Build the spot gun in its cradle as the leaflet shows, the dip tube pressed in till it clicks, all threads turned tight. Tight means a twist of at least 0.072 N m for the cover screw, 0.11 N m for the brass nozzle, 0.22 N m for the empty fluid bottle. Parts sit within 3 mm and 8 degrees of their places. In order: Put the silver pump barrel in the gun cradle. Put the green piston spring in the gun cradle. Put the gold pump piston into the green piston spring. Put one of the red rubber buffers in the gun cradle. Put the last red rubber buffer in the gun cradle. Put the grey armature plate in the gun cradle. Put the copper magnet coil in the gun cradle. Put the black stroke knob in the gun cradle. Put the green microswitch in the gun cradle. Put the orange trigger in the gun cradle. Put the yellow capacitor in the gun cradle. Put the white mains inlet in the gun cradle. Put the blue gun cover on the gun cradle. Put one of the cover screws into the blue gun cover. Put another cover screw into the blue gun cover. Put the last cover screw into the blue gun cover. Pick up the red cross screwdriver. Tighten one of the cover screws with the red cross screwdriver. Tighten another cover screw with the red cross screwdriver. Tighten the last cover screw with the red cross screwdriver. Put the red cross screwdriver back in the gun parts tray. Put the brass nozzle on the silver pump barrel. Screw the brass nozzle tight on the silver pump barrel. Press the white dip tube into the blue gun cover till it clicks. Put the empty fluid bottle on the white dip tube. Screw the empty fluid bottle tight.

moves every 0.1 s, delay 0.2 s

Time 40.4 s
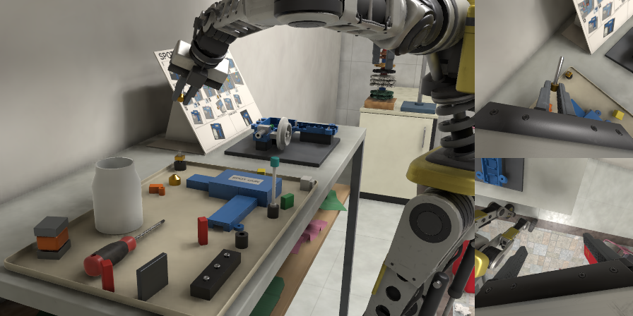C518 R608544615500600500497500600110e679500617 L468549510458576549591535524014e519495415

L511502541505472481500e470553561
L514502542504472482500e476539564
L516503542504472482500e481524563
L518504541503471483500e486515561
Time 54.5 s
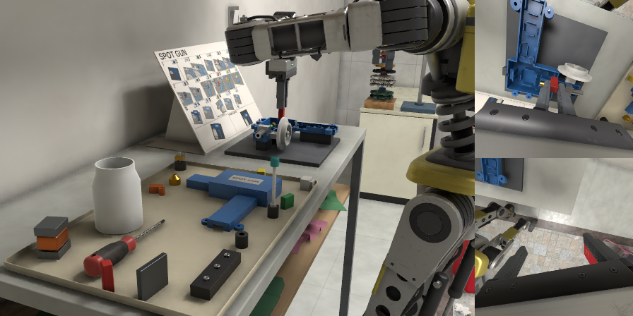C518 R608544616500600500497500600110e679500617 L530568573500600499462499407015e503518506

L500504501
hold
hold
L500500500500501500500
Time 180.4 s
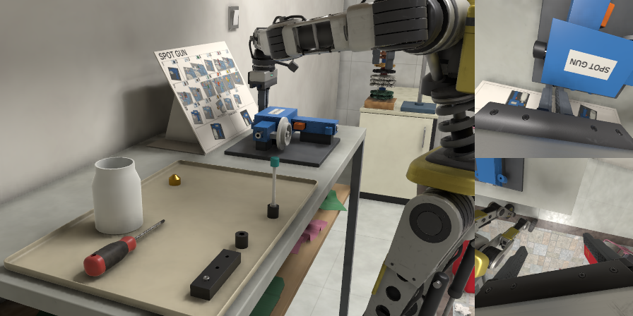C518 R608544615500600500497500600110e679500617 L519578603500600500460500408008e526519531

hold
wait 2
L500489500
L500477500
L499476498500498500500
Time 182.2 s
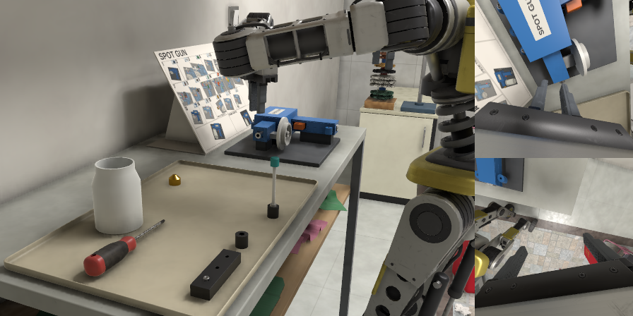C518 R608544615500600500497500600110e679500617 L512567559500600501557501418025e498522491

L493502450500467499500
L493503450500467499500
L493503450499466499500
L493503450499466500500
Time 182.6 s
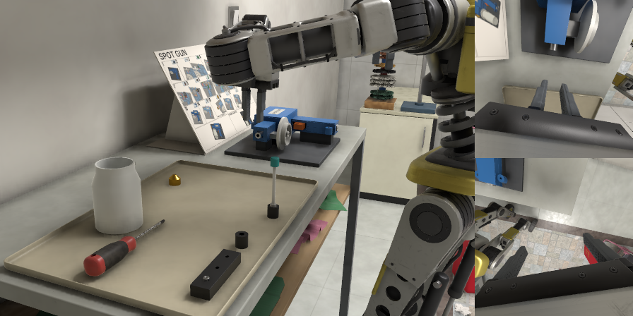C518 R608544615500600500497500600110e679500617 L508568537500600501590501456025e495522469

L493503450500467500500
L493503450500467500500
L493503450499467500500
L492503451500467500500
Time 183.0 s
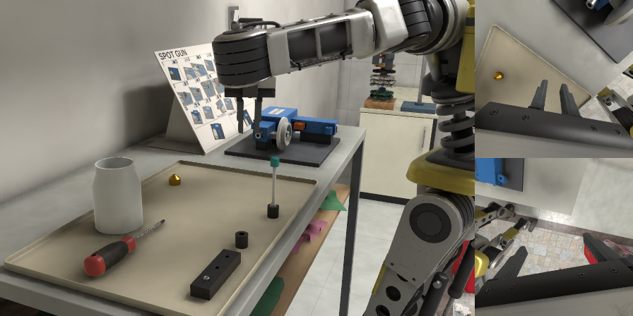C518 R608544615500600500497500600110e679500617 L505569514500600501600500507025e499519445

L492503451500467500500
L493503450500467499500
L493504450500467499500
L493504450499467500500
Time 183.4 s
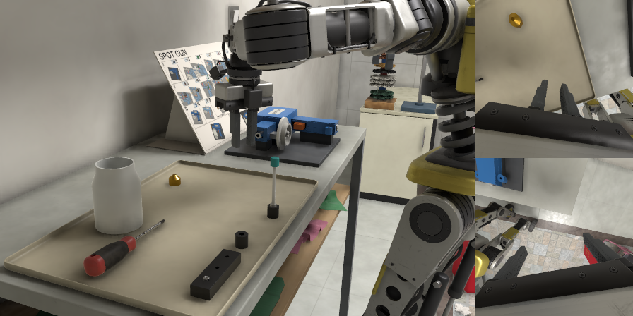C518 R608544615500600500497500600110e679500617 L501571492500600500584500555025e510510424

L493504450499467500500e536475475
L493504450500467500500e536478480
L493505451500467500500e534481483
L493505450500467500500e530483489
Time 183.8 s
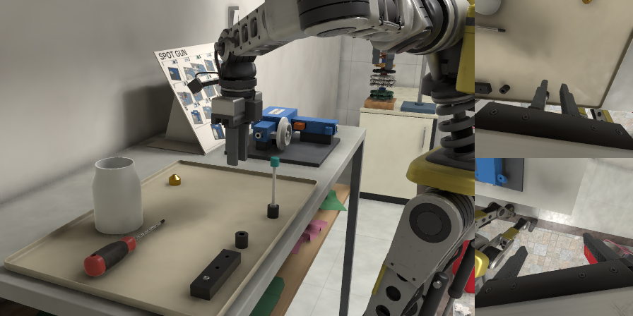C518 R608544616500600500497500600110e679500617 L498572470500600500546500589025e526497410

L492505451500467500500
L493506450499467500500
L493506450500467500500
L493506451500467500500
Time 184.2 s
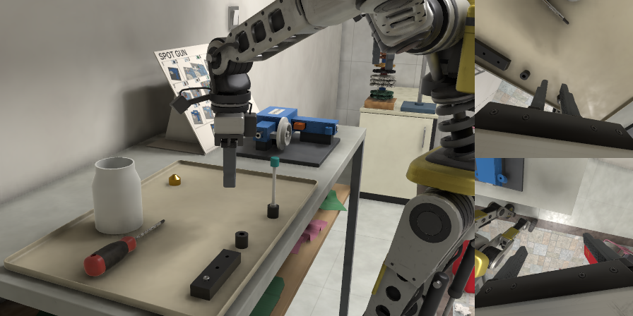C518 R608544615500600500497500600110e679500617 L494575448500600500496500600025e540489404

L493507451500467500500
L493508450500468500500e509501497
L493509450499468500500e506504497
L493512451499467500500
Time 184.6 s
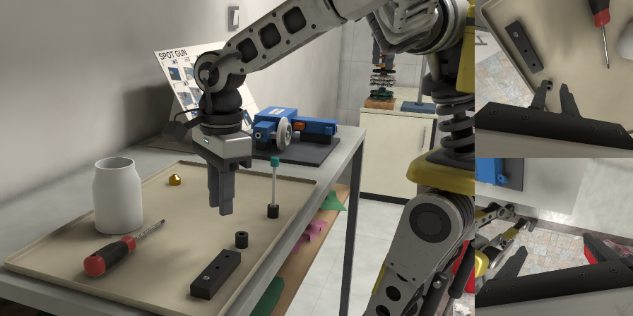C518 R608544616500600500497500600110e679500617 L491578426500600501447499585025e547485402

L493514454500468500500
L494514465500476500500
L496513478499486500500
L499509488499493500500
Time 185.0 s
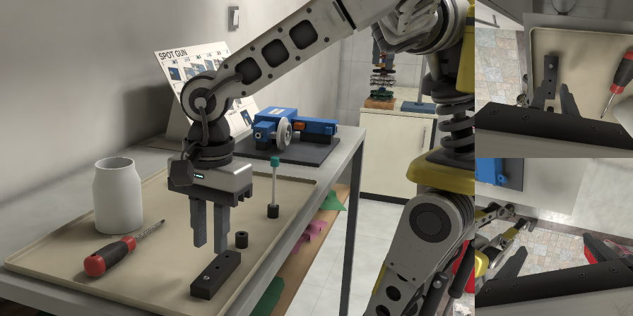C518 R608544615500600500497500600110e679500617 L487583405500600501414500550025e548488401

L499505495500496501500
L499502498
hold
hold
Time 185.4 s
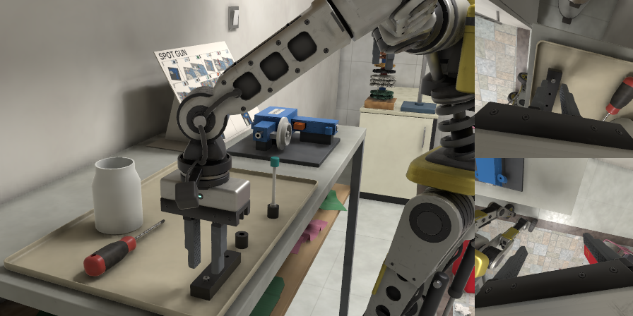C518 R608544615500600500497500600110e679500617 L486587401499600500409499541025e546490401

L501506500499500499500
L502512499
L501510499
L500504500
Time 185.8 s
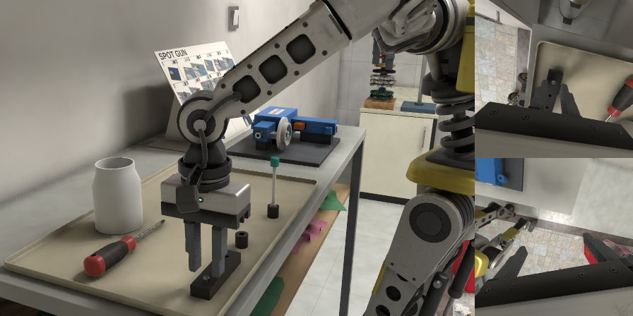C518 R608544616500600500497500600110e679500617 L487589400500600500409501541025e545490401

hold
hold
L500500500500500500482
hold
L500500500
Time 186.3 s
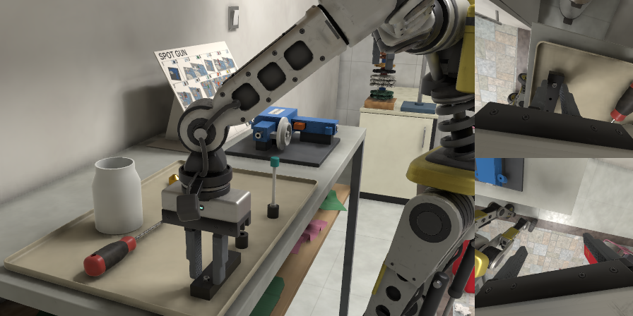C518 R608544616500600500497500600110e679500617 L487590400500600500409500541025e544491402

hold
hold
L500500500500500500497
L500500500500500500505
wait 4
L500498500
L500496500
L500494500
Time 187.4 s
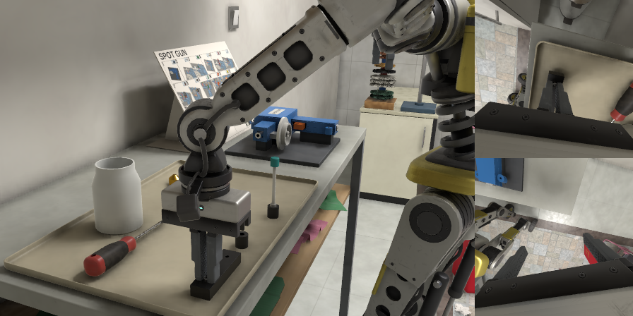C518 R608544615500600500497500600110e679500617 L487590400500600500409500541008e544491402

L500493500
L500491500
L500487501500501500500
L500478503500503500500
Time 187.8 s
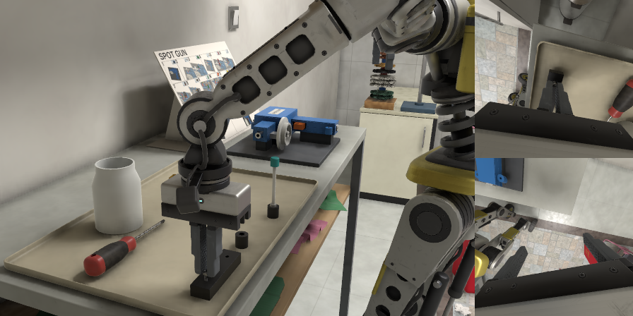C518 R608544615500600500497500600110e679500617 L487588400500600499409500541008e545490402

L498471507500507500500
L496474518500517500500
L494481530500528500500
L494486534500532499500e498502500
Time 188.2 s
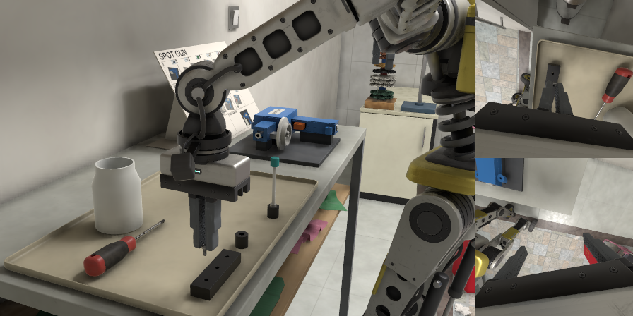C518 R608544615500600500497500600110e679500617 L486577403500600499413500549008e548487401

L494490535501533499500
L495492536501533500500
L496494537500533500500
L497494537500532500500
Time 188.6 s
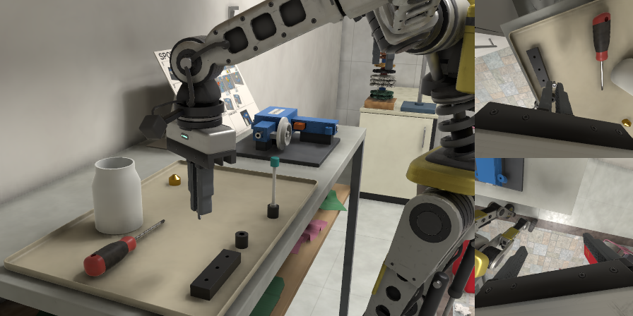C518 R608544615500600500497500600110e679500617 L484571418500600500446500584008e548486402

L498495537500532499500
L499495538500533499500
L500496539501533500500
L501496538501532500500
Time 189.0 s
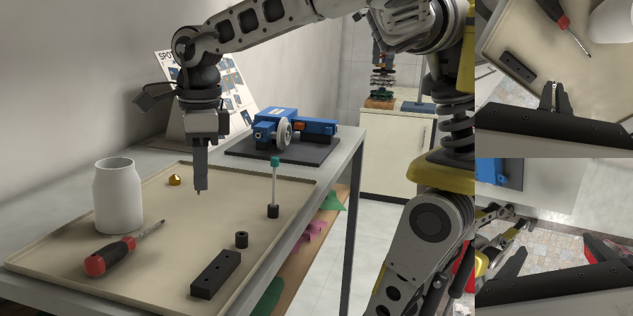C518 R608544615500600500497500600110e679500617 L483569435501600499494501600008e543488403

L501496538500532500500e483512505
L502497539500532500500
L504497540500532500500
L505497539500533499500
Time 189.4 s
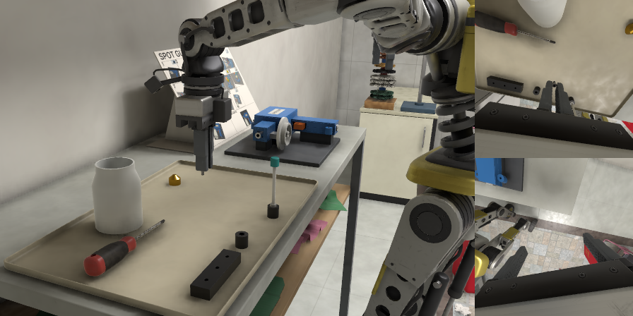C518 R608544615500600500497500600110e679500617 L484567452500600499543501590008e536491405

L506497539501533499500
L507498540501532500500
L508498540500532500500
L509498540500532500500
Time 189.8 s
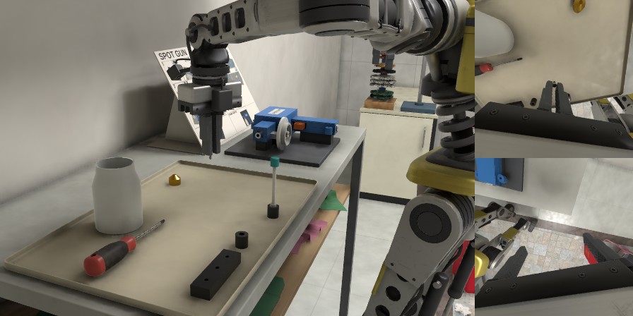C518 R608544616500600500497500600110e679500617 L486566469501600500581500558008e526497409

L509498539500533500500
L511498539500533500500
L512498539501532500500
L513499539501532500500
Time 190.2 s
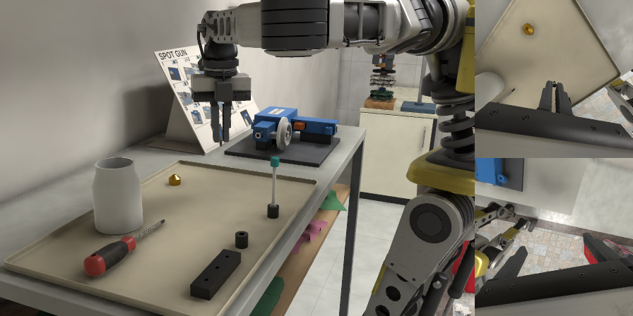C518 R608544615500600500497500600110e679500617 L491565487500600499599500511008e515505418

L514499539500532500500e478517532
L515499539500532499500e479514535
L516499539500533500500
L517499538500533500500
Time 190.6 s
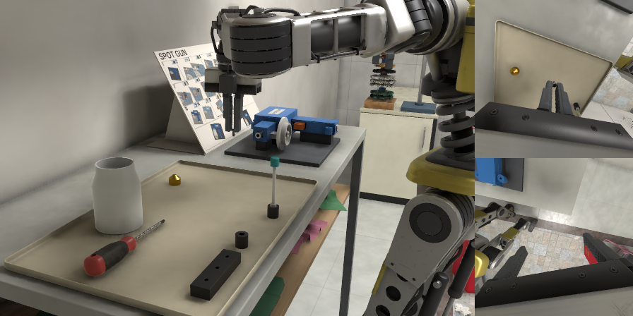C518 R608544615500600500497500600110e679500617 L497564504500600500593500462008e506513431

L518499537501532500500
L519500536501532500500
L520500536500533500500
L521500536500533500500
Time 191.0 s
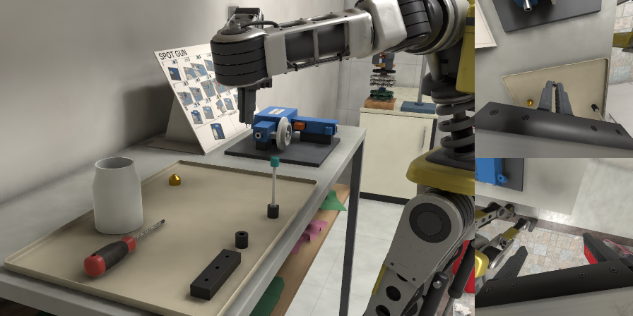C518 R608544615500600500497500600110e679500617 L505564521500600500563500422008e498519448

L522500535500532500500
L522500534500532500500
L523500533501533499500e500500539
L524500533501533499500e502499538
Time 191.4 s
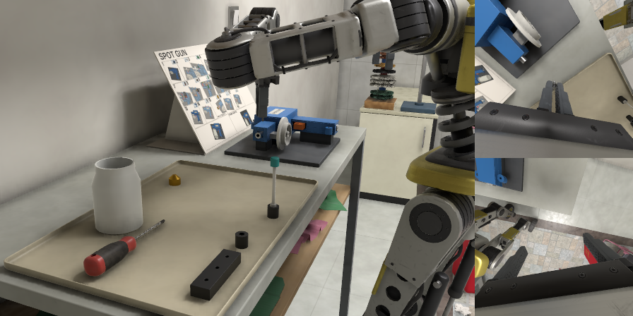C518 R608544615500600500497500600110e679500617 L515564536500600499517499401008e496523466

L525500532501532500500e505499540
L526501531501532500500e506493539
L526501531501533500500e507488538
L526501530500533500500e509491536
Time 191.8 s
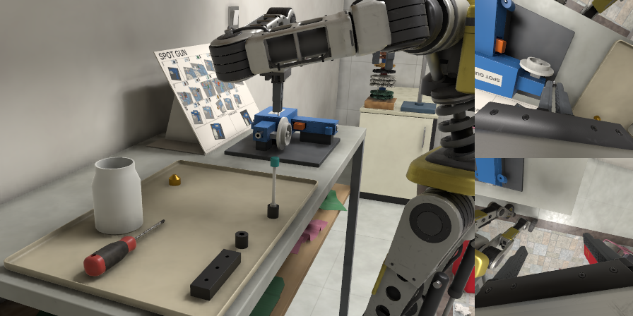C518 R608544616500600500497500600110e679500617 L526564551500600500467500406008e497523484

L528501528500533500500
L529502527500533499500
L529502527500533499500
L529503526501532500500
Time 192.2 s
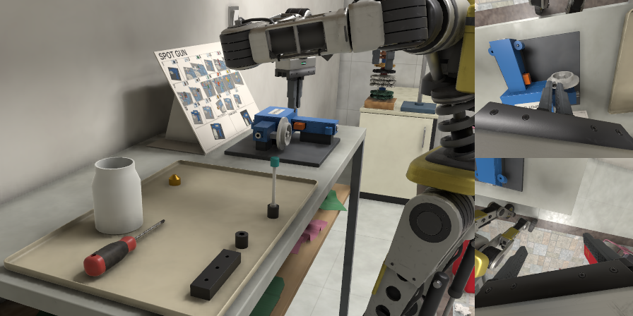C518 R608544616500600500497500600110e679500617 L538564564500600499425500434008e501519500

L529503525501532500500
L529503523501533500500
L530504522501533500500
L530506522500533500500
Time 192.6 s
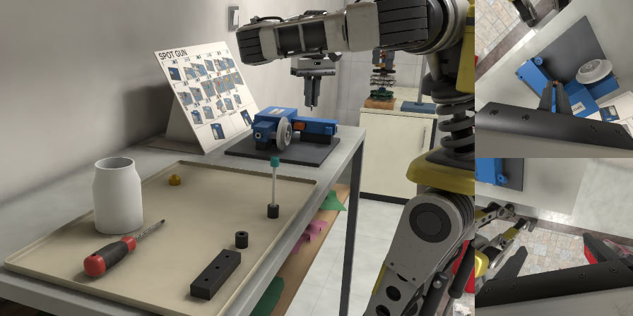C518 R608544615500600500497500600110e679500617 L551566575500600499402500478008e509519514

L529508520500531499500
L523509515501525499500
L516510509501517500500
L510507505500510500500
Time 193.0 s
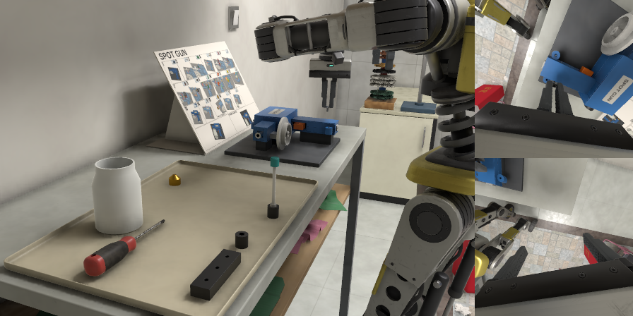C518 R608544616500600500497500600110e679500617 L564569584501600499403501525008e519519526

L506504503500506500500
L502502502
hold
hold
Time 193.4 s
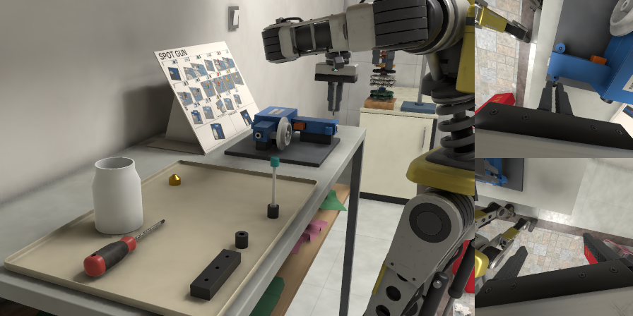C518 R608544616500600500497500600110e679500617 L568571586500600500408500539008e524520529

L500500500
L500501500500501500500
hold
L500500500
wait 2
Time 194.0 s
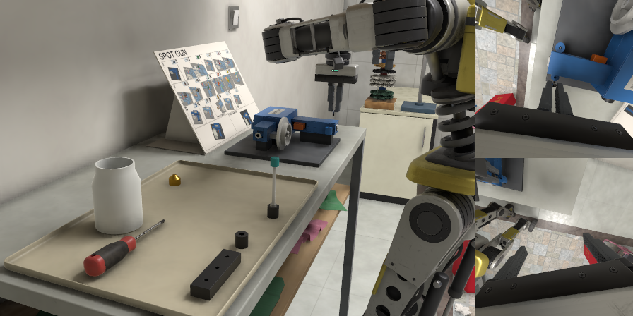C518 R608544615500600500497500600110e679500617 L568572586500600500408500540008e524520529

L500501500
L499502500
L499504499
L499505499
L499507500
L500508500
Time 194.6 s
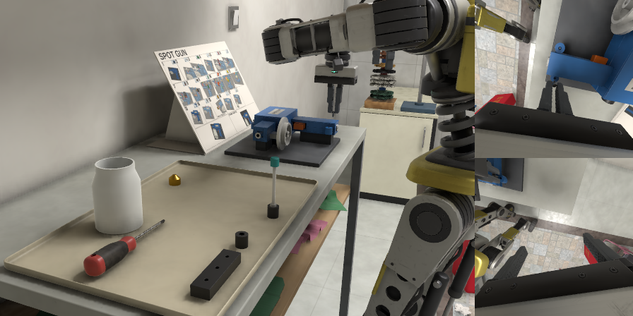C518 R608544615500600500497500600110e679500617 L568573586500600500408500540008e524520529

L500507500
L500505500
L500504500
L500504500501500500500
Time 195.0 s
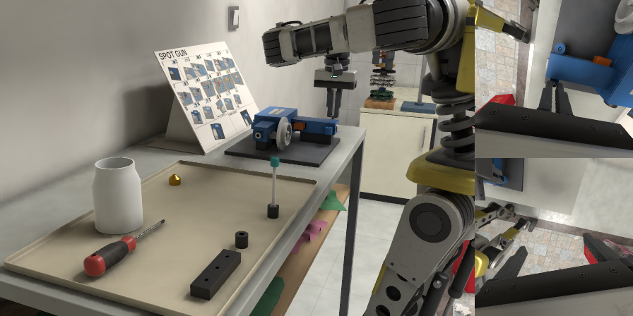C518 R608544615500600500497500600110e679500617 L568576586500600500408500540008e524522528

hold
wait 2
L500501500
L500503500
L500504500
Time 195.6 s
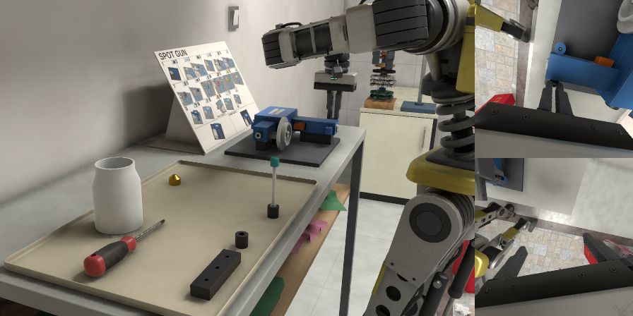C518 R608544615500600500497500600110e679500617 L568577586500600501408500540008e524523528

L501503500
L501502500
hold
hold
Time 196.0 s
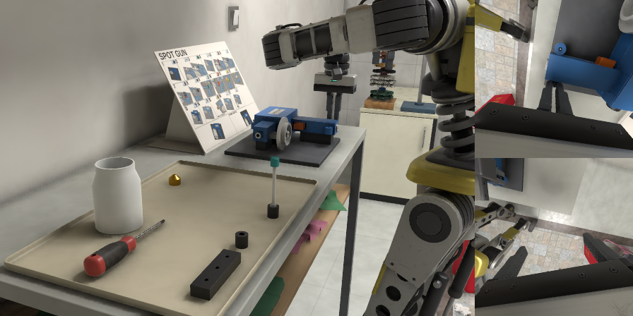C518 R608544615500600500497500600110e679500617 L568578586500600501408500540008e524523528

L501500500
hold
L501498500
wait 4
L500499500
hold
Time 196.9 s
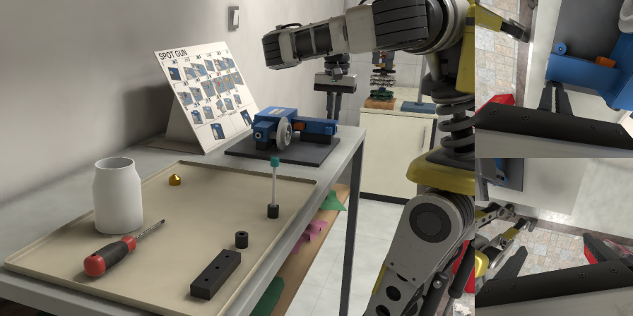C518 R608544615500600500497500600110e679500617 L568578586500600501408500540008e524523528

L499501500
L499503500
L500504500
L500503500
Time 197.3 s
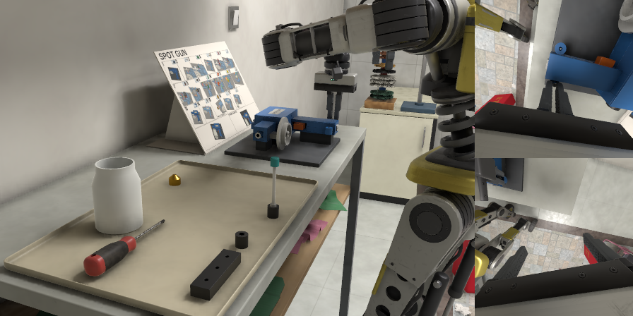C518 R608544615500600500497500600110e679500617 L568578586500600501408500540008e524523528

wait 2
L500501500
L500500500
L500499500
L500498500
L500498500
hold
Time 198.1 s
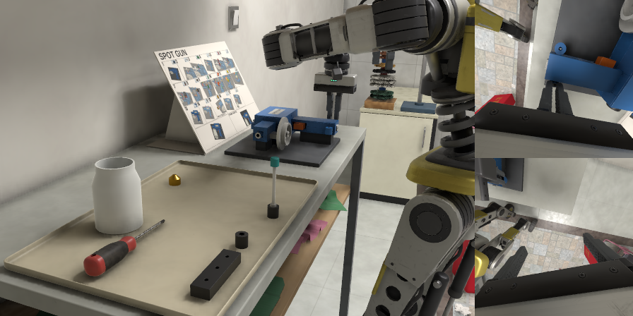C518 R608544615500600500497500600110e679500617 L568578586500600501408500540008e524523528

hold
L500501500
L500503500
L500504500
L500504500
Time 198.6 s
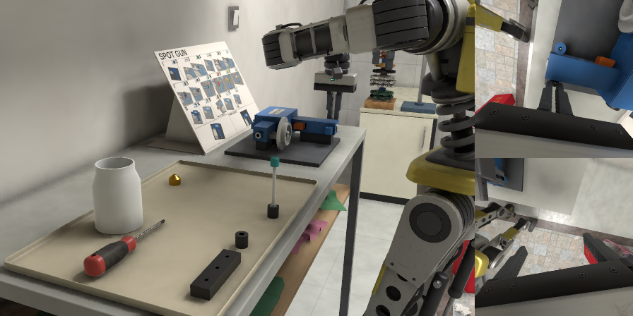C518 R608544615500600500497500600110e679500617 L568578586500600501408500540008e524523528

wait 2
L500503500
L500502500
L500501500
L500500500
L500499500
L500498500
L500498500
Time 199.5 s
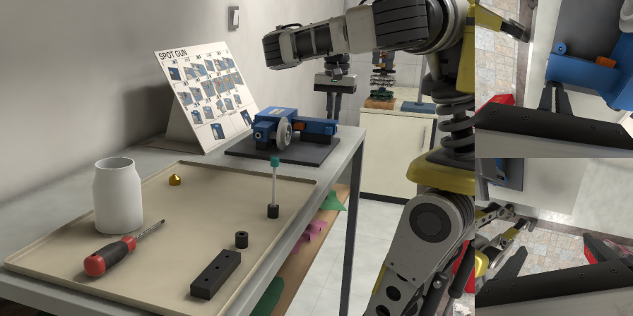C518 R608544615500600500497500600110e679500617 L568578586500600501408500540008e524523528

hold
hold
L500496500
L500492500
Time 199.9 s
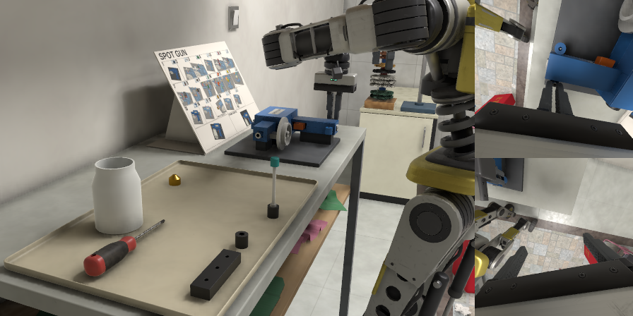C518 R608544615500600500497500600110e679500617 L568578586500600501408500540008e524523528

L500491500
L500491500
L500491500
L500491500
